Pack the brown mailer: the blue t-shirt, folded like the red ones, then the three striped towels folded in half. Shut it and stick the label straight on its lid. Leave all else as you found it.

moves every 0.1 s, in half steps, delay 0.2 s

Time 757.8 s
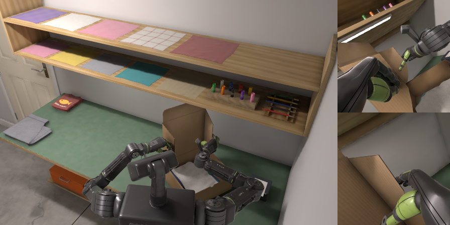C535 R556772576474531591593484532096t515488623i520598626m504606626r488607621l472604602e605770477 L503770545556577532434564462000t514458623i522449625m504450624r487449622l472447610e406792492

Ri501499500
hold
Ri501501500
hold
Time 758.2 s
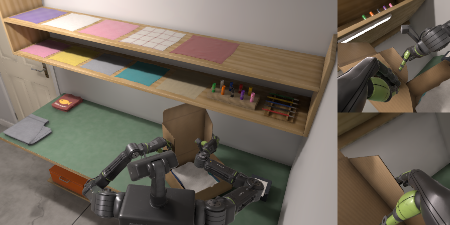C535 R557772575474531591593484532096t515488623i521598626m504606626r488607621l472604602e605770477 L503770545556577532434564462000t514458623i522449625m504450624r487449622l472447610e406792492

Ri500499500
Ri500499500
hold
Ri500499500
hold
Ri499498501
R500498496i499498500 L500500496
R501500494i499497501 L501500494t501496499
R502502492 L504502493
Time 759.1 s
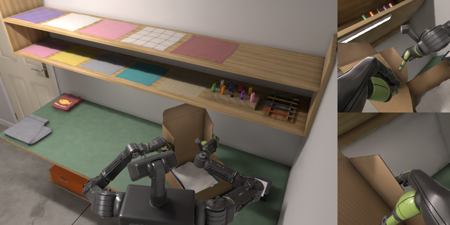C535 R557772575474531591593484532096t515488623i520599626m504606626r488607621l472604602e605770477 L503770545556577532434564462000t514458623i522449625m504449624r487449622l472447610e406792492

R503502490501500498500i500498501 L505502491
R504504489i500498500 L506504490
R504506489i501499500 L505506487
R505506487498502499500 L505506487
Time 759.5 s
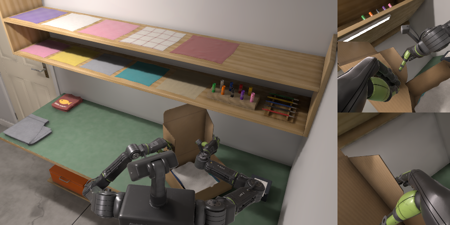C535 R558773574475531592593483532096t515488623i520598626m504606626r488607621l472604602e606770476 L504771544556576532434564462000t514458624i522449625m504449624r487449622l472447610e407793491

R505504487 L505506487
R505504487501500498500 L506506490
R505506487501500498500 L507506488
R505506487 L507506488
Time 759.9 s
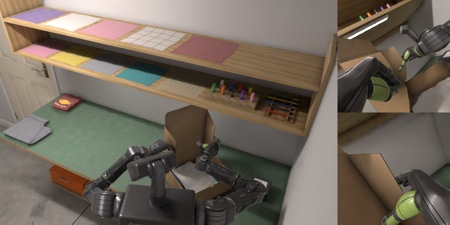C535 R559774572475532592593482531096t515488623i521599626m504606626r488607621l472604602e607771474 L506773541556577532433564462000t514458624i522449625m504449625r487449622l472447610e407795490

R504506489 L504508489
R504506489 L504508489
R505506487499500497500i499498500 L504506489
R505508487 L506506490
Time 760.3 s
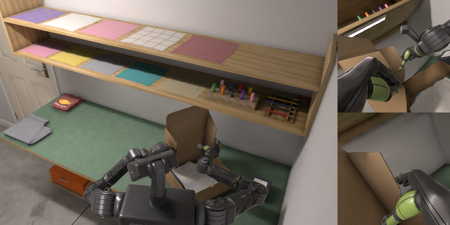C535 R560776569476532592593482531096t515488623i521599626m504606626r488607621l472604602e609771472 L507775539556577532433564462000t514458624i522449625m504449625r487449622l472447610e408796489

R504508489 L507508488t500497499
R504506489500502500500i500496501 L505508487
R504506489 L504508489
R504508489i500495502 L503508490
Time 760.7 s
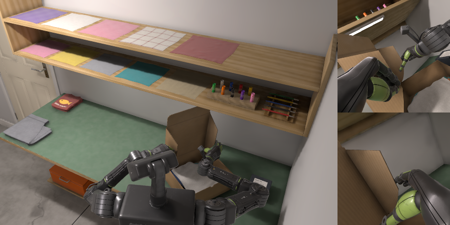C535 R561778567476533592593481531096t515488623i520598626m504606626r488607621l472604602e610772470 L508777537556577532433564462000t514458624i522449625m504449625r487449622l472447610e408798487

R504508489499500497500 L505508491
R502508488i500499500 L506508490t501497499
R504508489i500505499 L504508489
R506508490i500510497 L503508490
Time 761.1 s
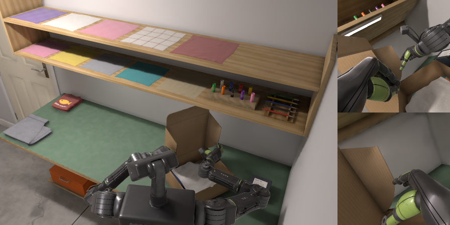C535 R562781565477533591593480531096t515488623i521594628m504606626r488607621l472604602e611773468 L509779535556577532433564462000t514458624i522449625m504449625r487449622l472447610e409800486

R506508490501502498500i500510497 L503508490
R504510489 L503510490
R503508490 L505508491
R501502494498500499500 L503504495
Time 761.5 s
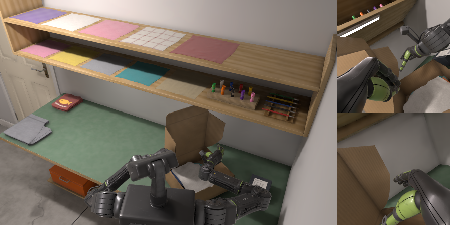C535 R564783563478533592593479530096t515488623i521605624m504606626r488607621l472604602e612774466 L510781533556577531433564462000t514458623i522449625m504449625r487449621l472447610e409801484

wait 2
L499498497
R498498499
hold
R498498499
hold
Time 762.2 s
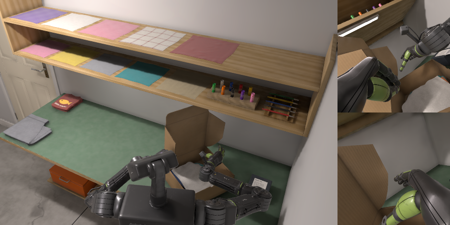C535 R564784563478534592593479530096t515488623i521605624m504606626r488607621l472604602e612774466 L511782533556577531433564462000t514458623i522449625m504449625r487450621l472447610e409802484

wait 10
R504496500 L498498499
R510496503 L495496502
R518494505501498498500 L489494503500502500500
R524490506 L485492506
R529488509501498498500 L483490506500504500500
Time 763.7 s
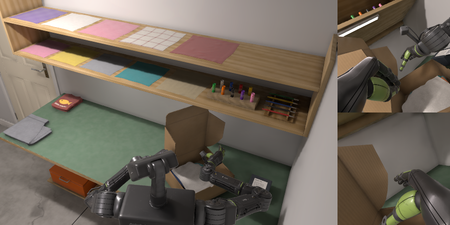C535 R565784563478534591593479530096t515488623i521605624m504606626r488607621l472604602e613773465 L510781533556577531433564462000t514458623i522449625m504449625r487450621l472447610e408801484

R529486514501498498500 L482488508502506501500
R528484516501498498500 L482488508
R528484516499498497500 L482488508500504500500
R524484514500498496500 L482488508500506500500
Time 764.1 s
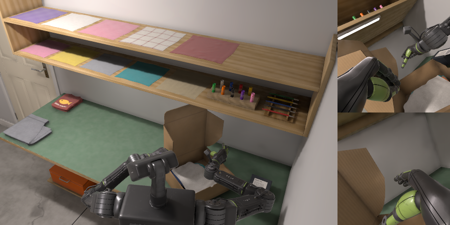C535 R572781566477534591592478531096t515488623i521605624m504606626r488607621l472604602e615770463 L506779535557577530432564465000t514458623i522449625m504449625r487450621l472447610e404798485

R522482514502498497500 L483486506500506500500
R518482517501498498500 L483486506500504500500
R515480518499498497500 L485486506500504500500
R515480518499498497500 L485484506500504500500
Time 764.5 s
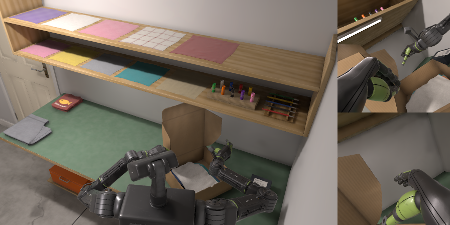C535 R577778570476534591591476533096t515488623i521605624m504606626r488607621l472604602e617768462 L503777537558577528431564467000t514458623i522449625m504449625r487450621l472447610e400794486

R513480518501496498500 L485484506500504500500
R511478522502492501500e503482504 L485484506500506500500
R510474524501488503500 L487484507500506500500
R507472524500488504500 L489484508500504500500
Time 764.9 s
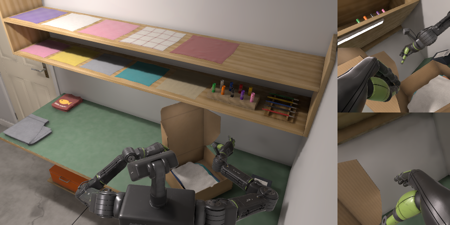C535 R580774575474534590590474536096t515488623i521605624m504606626r488607621l472604602e617766462 L500774538558577526430564469000t514458623i522449625m504449625r487450621l472447610e398791487

R504472525500486504500 L491486509500504500500
R499474522500486504500 L491484509500506500500
R496478516500486504500 L491482511500506500500
R489482512500486504500 L491480511500504500500
